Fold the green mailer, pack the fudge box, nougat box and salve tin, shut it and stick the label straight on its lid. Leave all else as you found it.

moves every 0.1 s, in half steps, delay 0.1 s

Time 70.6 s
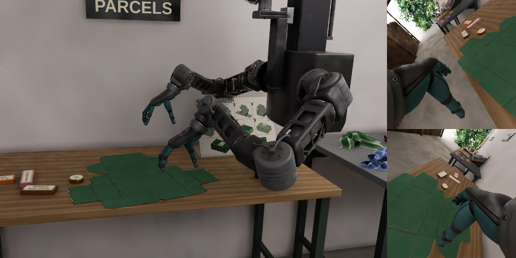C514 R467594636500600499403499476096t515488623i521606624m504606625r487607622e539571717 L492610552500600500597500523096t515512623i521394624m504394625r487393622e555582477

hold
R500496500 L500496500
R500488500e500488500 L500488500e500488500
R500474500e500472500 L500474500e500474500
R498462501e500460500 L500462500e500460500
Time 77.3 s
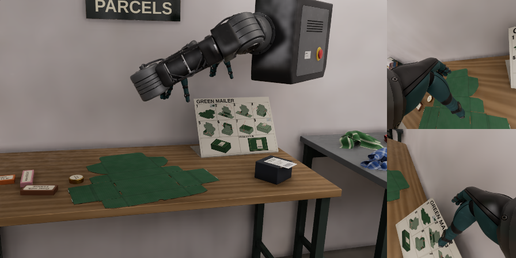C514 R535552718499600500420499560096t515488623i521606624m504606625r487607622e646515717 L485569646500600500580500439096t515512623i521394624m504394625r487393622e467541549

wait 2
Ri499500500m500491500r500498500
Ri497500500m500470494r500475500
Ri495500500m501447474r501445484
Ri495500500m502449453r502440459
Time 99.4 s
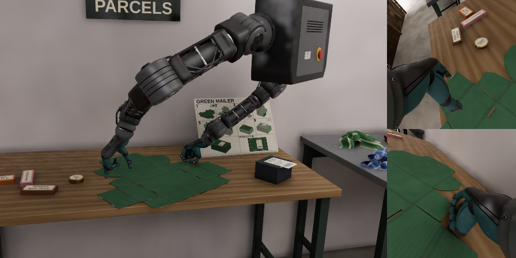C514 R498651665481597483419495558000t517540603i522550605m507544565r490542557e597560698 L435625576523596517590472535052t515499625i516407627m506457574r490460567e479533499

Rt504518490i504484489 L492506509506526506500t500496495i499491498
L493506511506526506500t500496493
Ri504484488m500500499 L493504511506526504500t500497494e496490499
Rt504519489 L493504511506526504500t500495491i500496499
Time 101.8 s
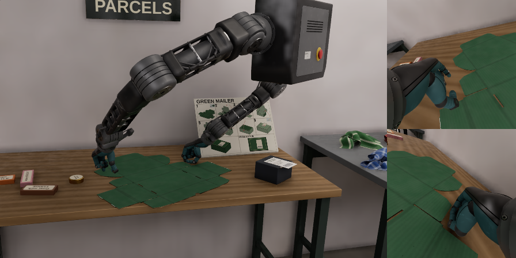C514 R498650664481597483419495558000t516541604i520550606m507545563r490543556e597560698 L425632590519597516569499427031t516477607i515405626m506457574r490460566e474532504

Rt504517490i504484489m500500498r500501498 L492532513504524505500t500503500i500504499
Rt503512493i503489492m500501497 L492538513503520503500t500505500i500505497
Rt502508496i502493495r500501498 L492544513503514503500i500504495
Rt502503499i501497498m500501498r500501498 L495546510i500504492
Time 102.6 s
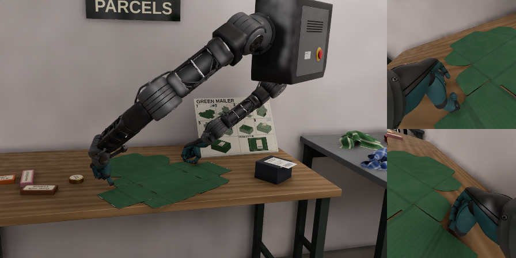C514 R497650665481597483419495558000t517540604i520551607m506546560r490544554e597560698 L422645594518597517553505415030t516482607i515417616m506457575r490460566e478548515

Rt504518489i505483487m500499502r500500502 L502500499i501504494
Rt504519489m500500499r500501500 Li501504497
Ri504484488r500501499 Li501504499
Li501505500
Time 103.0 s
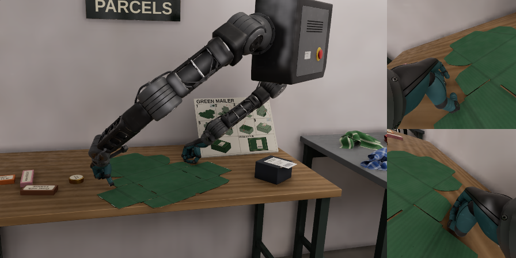C514 R498650665481597483419495558000t517540604i520550606m507544564r490543557e597560698 L422645594518597517553505415027t516482607i516422608m506457575r490460566e478548515

Ri504483487m500501499r500500499 Li500505500
Rt504519488 Li500505500
Li500505500
Li501505500
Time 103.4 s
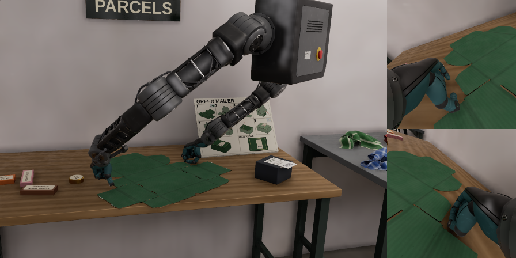C514 R498650665482597483419495558000t517540604i520550606m507545563r490543556e597560698 L422645594518597517553505415024t516482607i517428608m506457575r490460566e478548515

Li501505500
Li501505500
Li501505500
Li500505500
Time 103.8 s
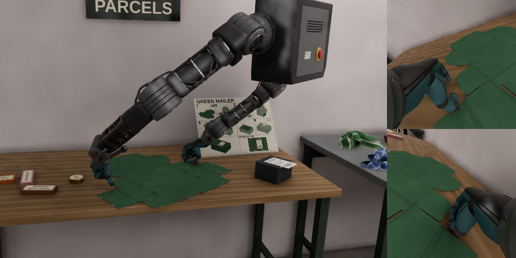C514 R498650665482597483419495558000t517541604i520550606m507545563r490543556e597560698 L422645594518597517553505415021t516482607i518434608m506457575r490460566e478548515

Li500505500
Li500505500
Li501505500
Li501505500
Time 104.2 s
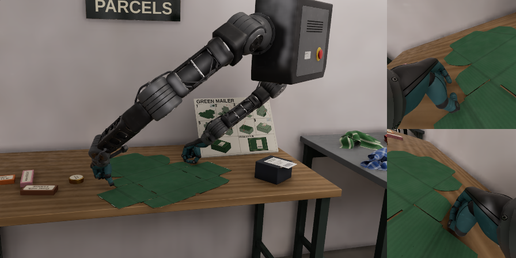C514 R498650665482597483419495558000t517541604i520550606m507545563r490543556e597560698 L422645594518597517553505415018t516482607i518440608m506457574r490460566e478548515

Li501505500
Li501505500
Lt500496499i500503498
Lt501486497i502510494m500500497r500500497
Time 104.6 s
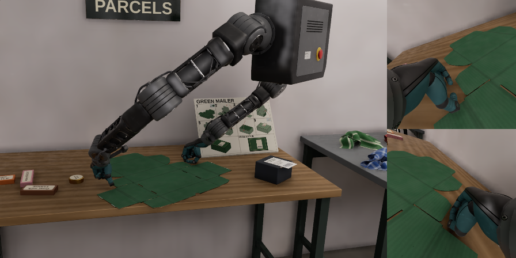C514 R498650665482597483419495558000t517541604i520550606m507545563r490543556e597560698 L422645594518597517553505415015t516482607i519446608m506457574r490460566e478548515

Lt501495500i500502500m500499500r501500500
Lt501496501m500500501r500500501
Lt500498501m500500502r500500501
Lt500496500
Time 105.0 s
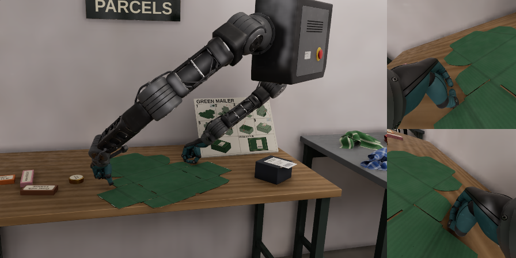C514 R498650665482597483419495558000t517541604i520550606m507545563r490543556e597560698 L422645594518597517553505415005t517474606i520450607m506456574r490460566e478548515

Lt500495500
Lt500495500
Lt500495500
L500508500t500495500
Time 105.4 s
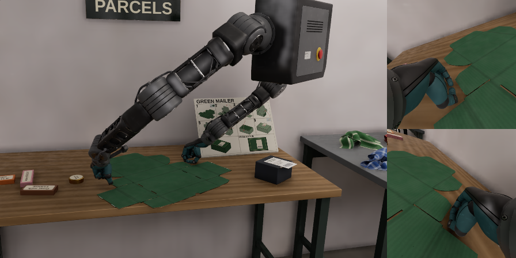C514 R498650665482597483419495558000t517541604i520550606m507545563r490543556e597560698 L422645594518597517553505415000t517468607i520449608m506457575r490460566e478548515

L502520499t500495500
L504526501t500495500
L503524501t500495500
L500518500t500495500
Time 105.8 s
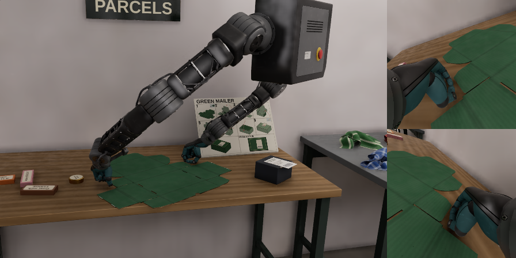C514 R498650665482597483419495558000t517541604i520550606m507545563r490543556e597560698 L423649594518597517553505415000t517463607i520449608m506457575r490460566e479550517

L500516500t500497498i500503498e500506513
L502512499t501496497i501505497m500500497r500500497
L503512501t502488493i503512492
R499510498 L506510504t502481488i504518486m500500497r500500497
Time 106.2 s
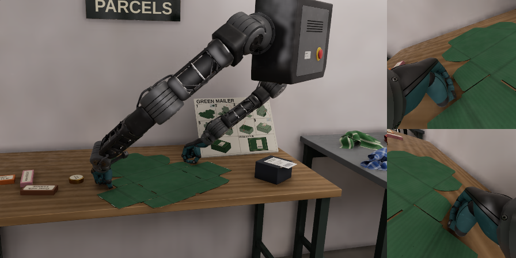C514 R498650665482597483419495558000t517541604i520550606m507545563r490543556e597560698 L423651594518597517553505415000t518460605i519449608m506457574r490460565e479551519

R496510495 L511508509t503480488i504518486m500500497r500500497
R493510492 L515508512m500500497
R491510486 L519508513m500500497r500500497
R491510484 L521508512m500500497r500499497
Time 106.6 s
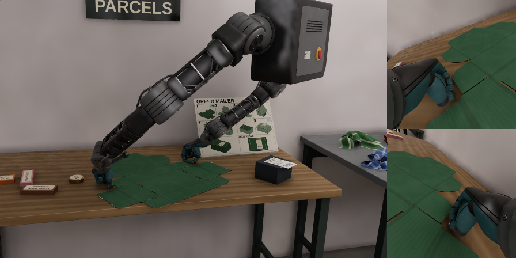C514 R496650664481597483419495558000t517541604i520550606m507545563r490543556e596560697 L423651596518597517553505416000t518459605i519450607m506456570r490460561e479551519

R490510482 L521508512m500500497
R492510482 L521510512m500500497r500499498
Ri504483487 L521510512m500500497r500499498
Lm500500497
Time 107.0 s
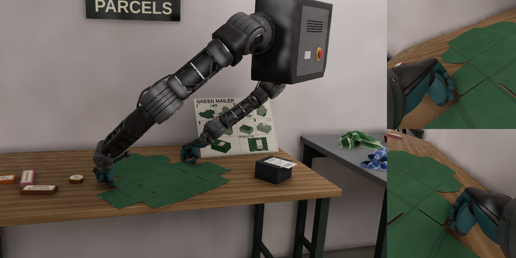C514 R496650664482597484420494559000t517540604i520550606m507545563r490543556e595561696 L424651597517597517554506416000t518459605i519450607m507456566r490459558e479551519

R491510480 Lm500499498r500499499
Lr500499499
R491500480t504517490i504485489m500500498r500501498e485498499 L523500511m500499499
R491486480t503512494i503489493m500501497 L523486513t502486491i503513490m500499497r500499498
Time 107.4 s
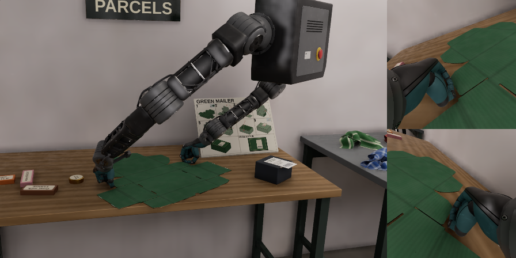C514 R496650664481597484420494559000t517541604i520550606m507545563r490543556e595561696 L424651597517597517554506416000t518459605i519450607m507456563r490457556e479551519

R489476478t502507497i502493496r500501498 L520476516t501491494i502509493r500499498
R484466478t501502499i501498498m500501498r500501498 L520472521t501496497i502504496r500499498
R479464475t501499500i501501500m500499500r500501500 L523472524t500501499i501500499m500499498r500499498
R476462472m500498503r500499502 L530472526t500502500i500499500m500500502r500500501
